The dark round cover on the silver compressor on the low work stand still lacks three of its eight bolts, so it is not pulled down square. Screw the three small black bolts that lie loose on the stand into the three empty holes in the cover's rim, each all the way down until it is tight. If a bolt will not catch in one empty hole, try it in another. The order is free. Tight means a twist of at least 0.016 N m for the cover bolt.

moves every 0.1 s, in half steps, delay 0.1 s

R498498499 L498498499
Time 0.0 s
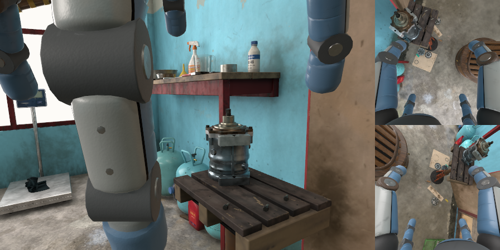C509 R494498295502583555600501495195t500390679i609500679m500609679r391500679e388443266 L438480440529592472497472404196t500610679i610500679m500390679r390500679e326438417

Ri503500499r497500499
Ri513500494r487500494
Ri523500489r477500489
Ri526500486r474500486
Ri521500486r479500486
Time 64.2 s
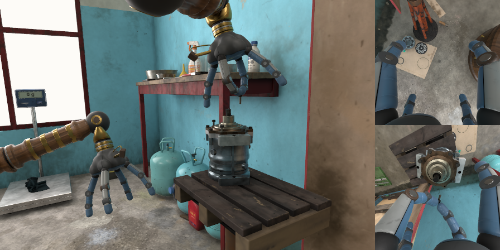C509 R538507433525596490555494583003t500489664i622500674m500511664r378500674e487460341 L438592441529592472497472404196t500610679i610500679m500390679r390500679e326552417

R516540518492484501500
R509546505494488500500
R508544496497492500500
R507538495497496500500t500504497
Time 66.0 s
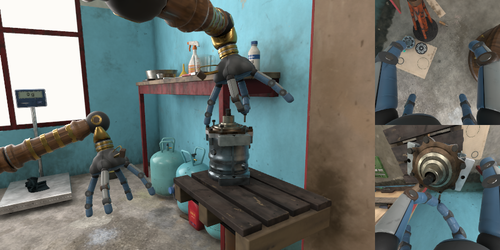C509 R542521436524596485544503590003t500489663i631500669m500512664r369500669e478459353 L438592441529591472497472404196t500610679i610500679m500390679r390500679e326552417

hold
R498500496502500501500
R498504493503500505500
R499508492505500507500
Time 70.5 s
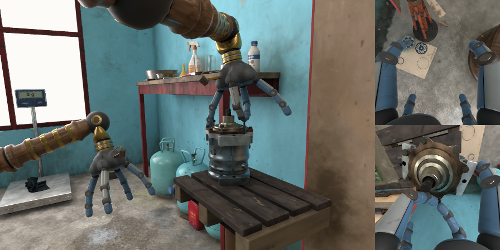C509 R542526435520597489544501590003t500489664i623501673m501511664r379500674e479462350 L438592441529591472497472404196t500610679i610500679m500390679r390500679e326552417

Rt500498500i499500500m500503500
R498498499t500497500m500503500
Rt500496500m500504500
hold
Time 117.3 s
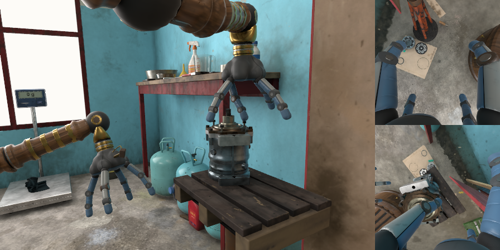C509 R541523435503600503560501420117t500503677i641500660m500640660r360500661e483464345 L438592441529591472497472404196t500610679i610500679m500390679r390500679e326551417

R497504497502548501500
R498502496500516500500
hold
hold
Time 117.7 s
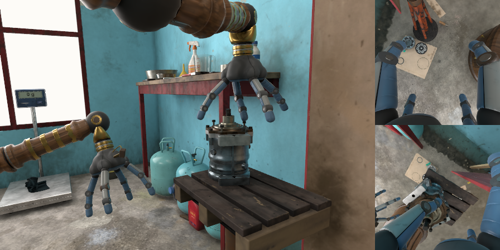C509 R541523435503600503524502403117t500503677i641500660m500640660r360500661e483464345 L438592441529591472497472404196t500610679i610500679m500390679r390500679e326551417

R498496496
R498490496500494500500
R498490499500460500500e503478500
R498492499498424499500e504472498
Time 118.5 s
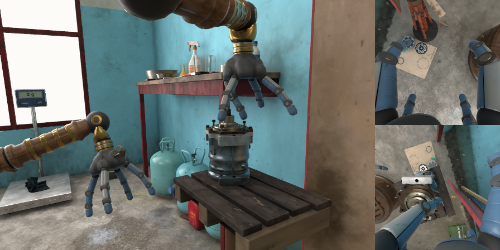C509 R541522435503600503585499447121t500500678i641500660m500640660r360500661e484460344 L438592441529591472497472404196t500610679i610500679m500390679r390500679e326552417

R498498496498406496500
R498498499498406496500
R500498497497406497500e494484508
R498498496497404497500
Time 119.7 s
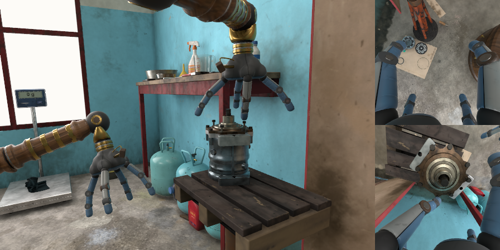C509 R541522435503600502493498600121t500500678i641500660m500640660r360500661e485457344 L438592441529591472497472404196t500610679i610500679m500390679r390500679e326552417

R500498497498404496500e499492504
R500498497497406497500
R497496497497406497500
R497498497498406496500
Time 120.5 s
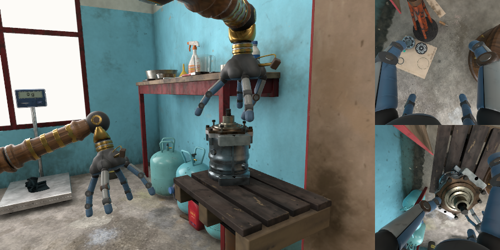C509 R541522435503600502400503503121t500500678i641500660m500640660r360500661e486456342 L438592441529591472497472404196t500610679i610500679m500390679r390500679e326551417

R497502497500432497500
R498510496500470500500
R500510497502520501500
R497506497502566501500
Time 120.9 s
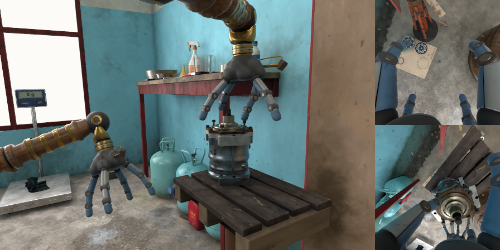C509 R541523435503600503406504465120t500501678i641500660m500640660r360500661e486456342 L438592441529591472497472404196t500610679i610500679m500390679r390500679e326551417

R497506497503592503500
R497506497502598504500
R498504496502598504500
R497504497503598503500
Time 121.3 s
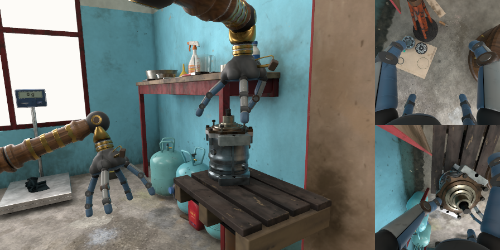C509 R541523435503600502405502530119t500502677i641500660m500640660r360500661e486457343 L438592441529591472497472404196t500610679i610500679m500390679r390500679e326551417

R498504496503598503500
R498504496505596504500e496500507
R498504496505596504500
R498504496502598504500
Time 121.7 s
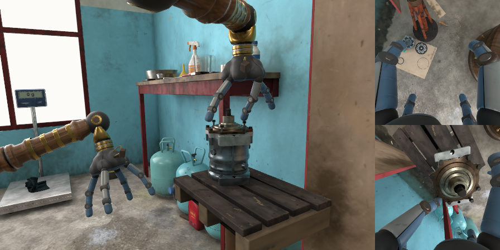C509 R541523435503600503442500581118t500502677i641500660m500640660r360500661e485458344 L438592441529591472497472404196t500610679i610500679m500390679r390500679e326551417

R498504496502598504500
R497504497503596503500
R497504497503596503500
R498504496503598503500e496502507
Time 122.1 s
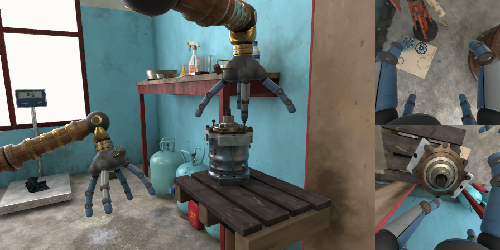C509 R541523435503600503520497598118t500502677i641500660m500640660r360500661e484459344 L438592441529591472497472404196t500610679i610500679m500390679r390500679e326551417

R498504496503598503500
R498504496503596503500
R498504496503596505500
R498504496503598505500
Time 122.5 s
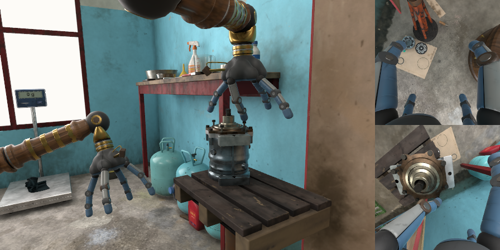C509 R541523435503600503575496566118t500503677i641500660m500640660r360500661e484460344 L438592441529591472497472404196t500610679i610500679m500390679r390500679e326552417

R498504496503598503500e496504507
R497504497503598503500
R498504496503596503500
R498504496503596503500
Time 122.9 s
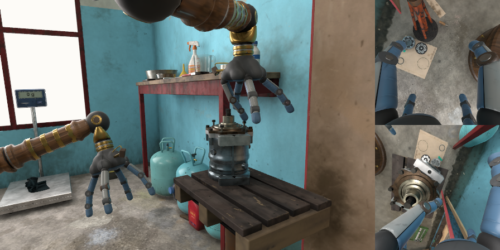C509 R541523435502600503600498499117t500503677i641500660m500640660r360500661e484461345 L438592441529591472497472404196t500610679i610500679m500390679r390500679e326552417

R498504496503598503500
R498504496502598504500e493502505
R498504496502596504500
R498504496503596503500
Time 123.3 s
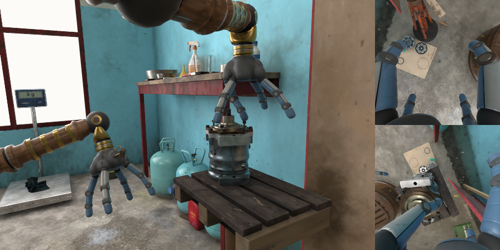C509 R541523435503600503574500432117t500504676i641500660m500640660r360500661e483463345 L438592441529591472497472404196t500610679i610500679m500390679r390500679e326552417

R498504496503586503500
R498504496502550501500
hold
hold
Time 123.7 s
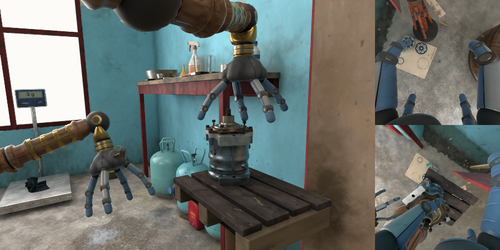C509 R541523435503600503524503403117t500504677i641500660m500640660r360500661e483464345 L438592441529591472497472404196t500610679i610500679m500390679r390500679e326552417

R498496496
R498490496500494500500e500484500
R497490497500460500500e501480498
R498492496500424497500e503484503
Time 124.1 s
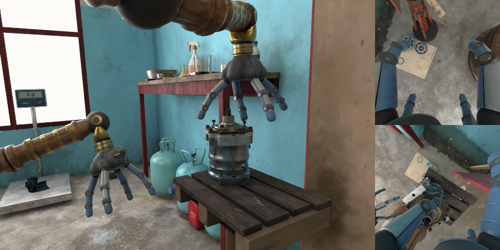C509 R541523435503600503526502404120t500501678i641500660m500640660r360500661e483463345 L438592441529591472497472404196t500610679i610500679m500390679r390500679e326552417

R498498496498408496500e500490506
R498498499497404497500
R498498496497404497500
R497496497497406497500
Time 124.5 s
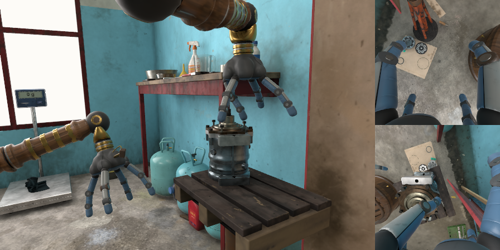C509 R541522435503600503585499447121t500500678i641500660m500640660r360500661e484461344 L438592441529591472497472404196t500610679i610500679m500390679r390500679e326551417

R498498496497406497500
R498496499498404499500
R500498497500406497500
R498498496498406496500e502490504
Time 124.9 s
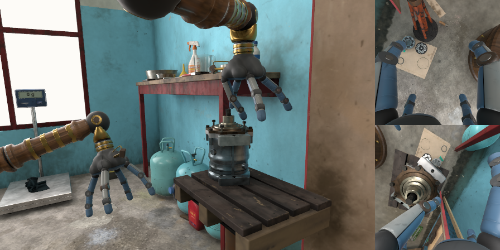C509 R541522435502600503598498517121t500500678i641500660m500640660r360500661e484460345 L438592441529591472497472404196t500610679i610500679m500390679r390500679e326551417

R498500496497406497500
R500496497497406497500
R497496497498404496500
R497498497498404496500
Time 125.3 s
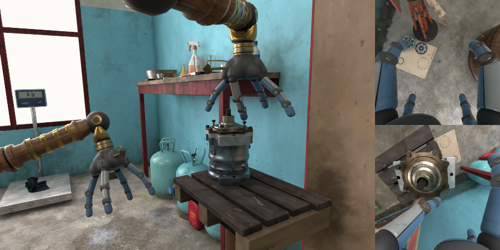C509 R541522435502600503562496579121t500500678i641500660m500640660r360500661e484459344 L438592441529591472497472404196t500610679i610500679m500390679r390500679e326552417

R498500496497406497500e495490506
R498498496497406497500
R500496497497406497500
R500498497498406496500
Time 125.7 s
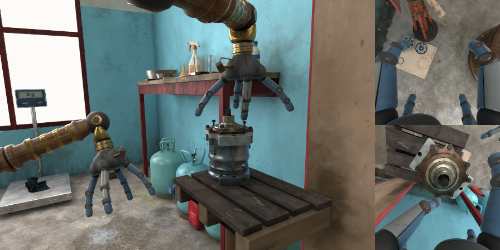C509 R541522435503600502493498600121t500500678i641500660m500640660r360500661e485458344 L438592441529591472497472404196t500610679i610500679m500390679r390500679e326552417

R498498496498406496500
R498498496497406497500e496490505
R498498499497404497500
R500496497498404496500
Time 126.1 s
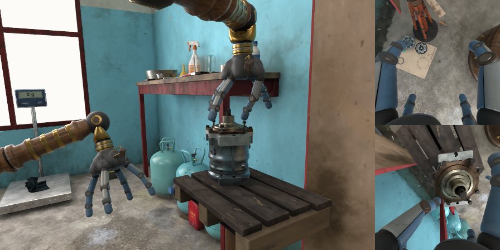C509 R541522435503600502428500570121t500500678i641500660m500640660r360500661e486457343 L438592441529592472497472404196t500610679i610500679m500390679r390500679e326552417

R498498496498406496500
R498498496498406496500
R497498497497406497500e496488505
R497498497497406497500
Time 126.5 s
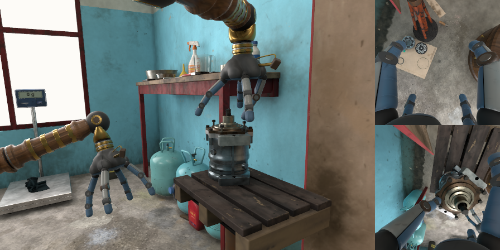C509 R541522435503600503400503503121t500500678i641500660m500640660r360500661e486457342 L438592441529591472497472404196t500610679i610500679m500390679r390500679e326552417

R500502497500430497500
R498510496500470500500
R498510496502520501500e497498510
R497506497502566501500
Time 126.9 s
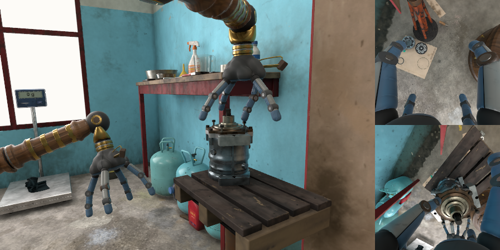C509 R541523435503600503406504465120t500501678i641500660m500640660r360500661e487456342 L438592441529591472497472404196t500610679i610500679m500390679r390500679e326552417

R497504497503592503500
R498504496505598504500
R500504497502598504500
R498504496502598504500
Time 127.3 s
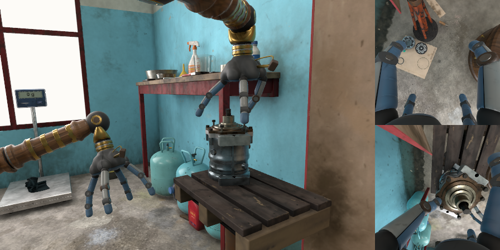C509 R541523435504600503405503530119t500502678i641500660m500640660r360500661e487456342 L438592441529591472497472404196t500610679i610500679m500390679r390500679e326552417

R497504497503598503500e494502508
R498504496503598503500
R497504497505596504500
R496504499505596504500
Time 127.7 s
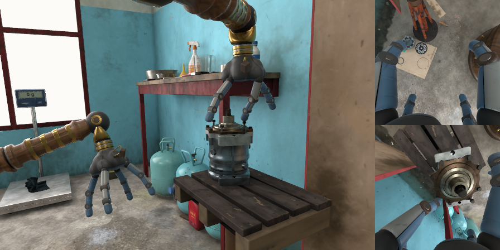C509 R541523435503600502450500587118t500502677i641500660m500640660r360500661e486456343 L438592441529591472497472404196t500610679i610500679m500390679r390500679e326551417

R497504497502598504500
R497504497502598504500
R498504496503596503500e496500507
R498504496503596503500
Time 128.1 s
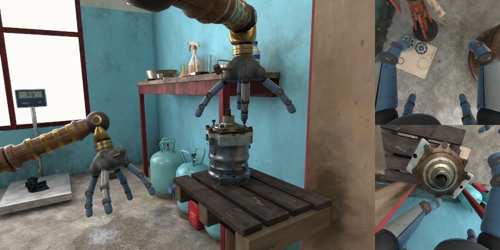C509 R541523435503600502521497598118t500502677i641500660m500640660r360500661e485458344 L438592441529591472497472404196t500610679i610500679m500390679r390500679e326552417

R498504496503598503500
R498504496505598504500
R498504496505596504500
R498504496502596504500
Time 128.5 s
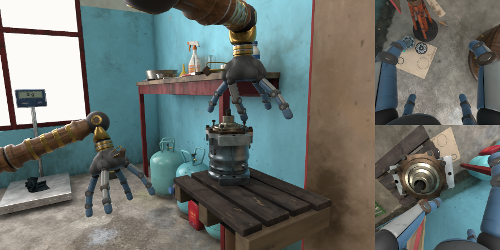C509 R541523435503600503581496559118t500503677i641500660m500640660r360500661e485459344 L438592441529591472497472404196t500610679i610500679m500390679r390500679e326551417

R500504497502598504500e491498511
R498502496503598503500
R498502496503598503500
R498502496503598503500
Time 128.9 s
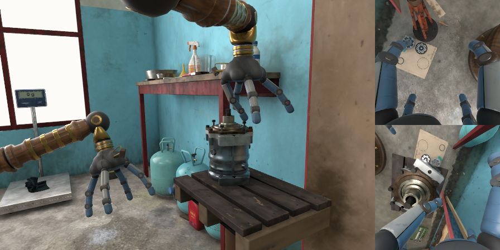C509 R541523435503600503599498490117t500503677i641500660m500640660r360500661e485459344 L438592441529591472497472404196t500610679i610500679m500390679r390500679e326552417

R498502496503596503500
R497504497505596504500e498504506
R497504497505598504500
R498502496503598503500
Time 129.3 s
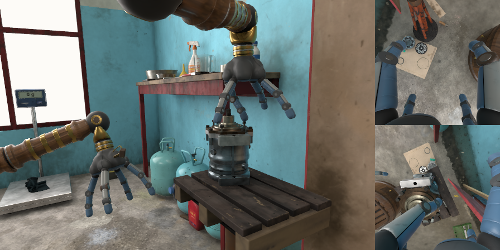C509 R541523435503600504567501426117t500504677i641500660m500640660r360500661e484461344 L438592441529591472497472404196t500610679i610500679m500390679r390500679e326552417

R498502496502584504500
R497504497502548501500
hold
R497502497500502500500
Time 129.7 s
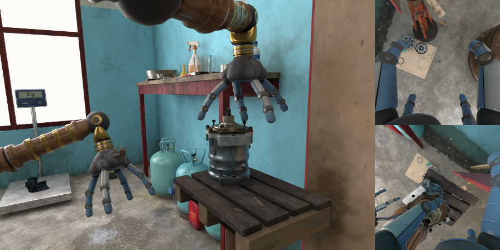C509 R541524435503600504524503403117t500503677i641500660m500640660r360500661e484462344 L438592441529591472497472404196t500610679i610500679m500390679r390500679e326552417

hold
hold
hold
hold
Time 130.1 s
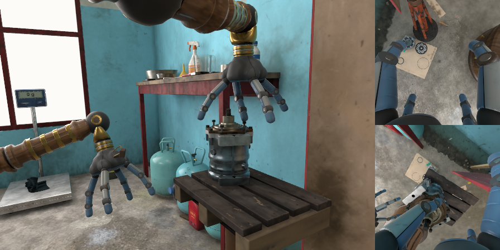C509 R541523435503600504525503403117t500503677i641500660m500640660r360500661e484462344 L438592441529591472497472404196t500610679i610500679m500390679r390500679e326552417

R498496496
R497490497500494500500e500484503
R497490497498460499500e500480500
R500492497498424496500
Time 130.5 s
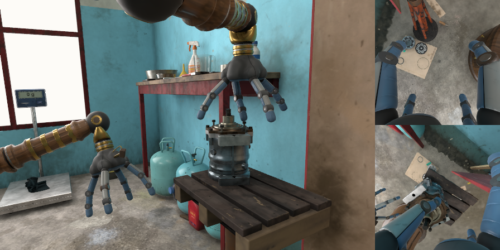C509 R541523435503600503531502405120t500500678i641500660m500640660r360500661e484461344 L438592441529591472497472404196t500610679i610500679m500390679r390500679e326552417

R498496496497408497500
R498498496498406499500
R498498496498404499500
R500498497498404496500
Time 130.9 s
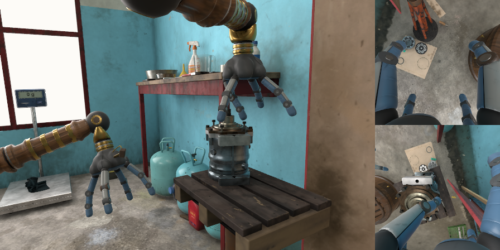C509 R541522435502600503585500447121t500500678i641500660m500640660r360500661e485460344 L438592441529591472497472404196t500610679i610500679m500390679r390500679e326552417

R498496499498406496500e496488507
R498498496497406497500
R498498496497406497500
R497498497497406497500
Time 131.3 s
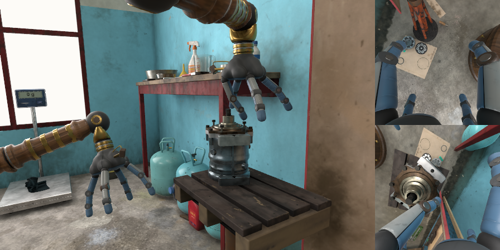C509 R541522435502600503598497517121t500500678i641500660m500640660r360500661e485458343 L438592441529591472497472404196t500610679i610500679m500390679r390500679e326552417

R500498497497406497500e494488508
R500498497498404496500
R500498497498404496500
R497496497497406497500
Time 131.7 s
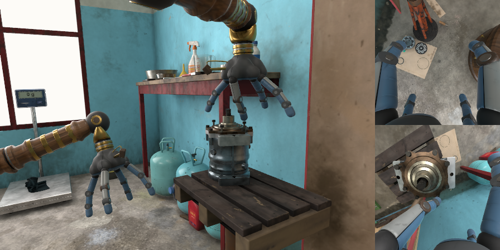C509 R541522435503600503561496579121t500500678i641500660m500640660r360500661e486457343 L438592441529591472497472404196t500610679i610500679m500390679r390500679e326553417

R497498497497406497500
R498498496497406497500e494490508
R498498496497406497500
R498496496498406496500
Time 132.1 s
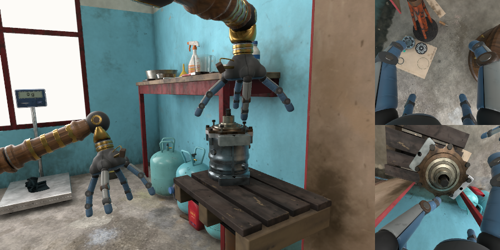C509 R541522435503600502502498600121t500500678i641500660m500640660r360500661e486456343 L438592441529591472497472404196t500610679i610500679m500390679r390500679e326552417

R497500497498404496500
R500500497497404497500
R498498499497406497500e494488508
R497496497498406496500
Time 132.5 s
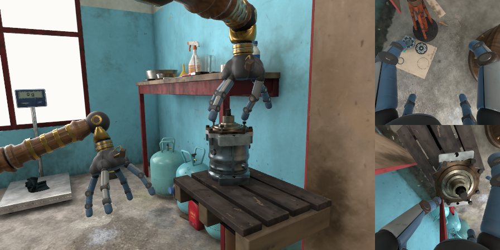C509 R541522435503600502428500569121t500500678i641500660m500640660r360500661e486456343 L438592441529591472497472404196t500610679i610500679m500390679r390500679e326551417

R498496496498406496500
R498498496497406497500
R500498497497406497500
R498498499498406496500
